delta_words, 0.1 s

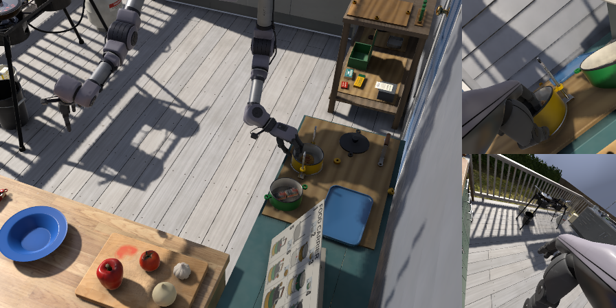R -600 1240 1405, -6 99 -12, -35 9 93, 96, tips 15 -12 123, 26 105 124, 5 106 125, -16 106 122, -40 102 103. L 261 1448 1441, 39 90 -18, -82 43 38, 21, tips 15 -28 124, 22 -64 125, 5 -64 125, -11 -39 63, -27 -39 56. Base. Camera 1500, 0 71 70, 100 -1 0

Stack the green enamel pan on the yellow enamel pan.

R right 0 L up 5 close 1t500498500i500500500m500500500r500500502l500501503
